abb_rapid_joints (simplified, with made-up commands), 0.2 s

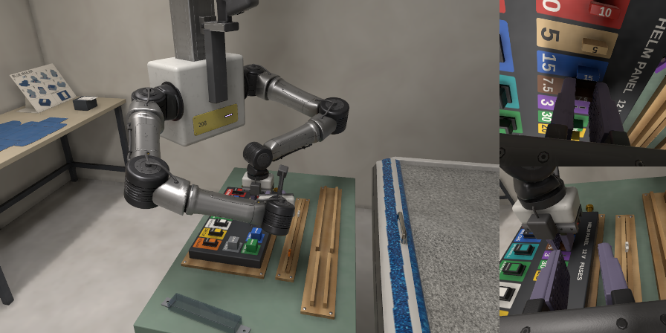R joints 77 38 -96 82 -23 83 -105, 472 -115 147, -65 71 -27, 73 68 2, 33. L joints 80 8 -104 113 -106 80 -132, 345 -54 50, 0 0 -100, 86 51 1, 18. Torso joints 363. Base. Camera 1081 -819 705, -64 63 -44, 71 70 -2
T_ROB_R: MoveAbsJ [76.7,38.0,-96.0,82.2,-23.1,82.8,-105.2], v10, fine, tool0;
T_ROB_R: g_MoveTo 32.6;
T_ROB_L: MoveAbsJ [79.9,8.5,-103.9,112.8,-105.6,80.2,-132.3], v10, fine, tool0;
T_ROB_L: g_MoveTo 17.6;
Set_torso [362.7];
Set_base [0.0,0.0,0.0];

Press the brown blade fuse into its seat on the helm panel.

T_ROB_R: MoveAbsJ [76.7,38.0,-96.0,82.2,-23.1,82.8,-105.3], v10, fine, tool0;
T_ROB_L: MoveAbsJ [79.9,8.5,-103.6,112.6,-104.9,80.4,-132.7], v10, fine, tool0;
T_ROB_L: g_MoveTo 29.6;
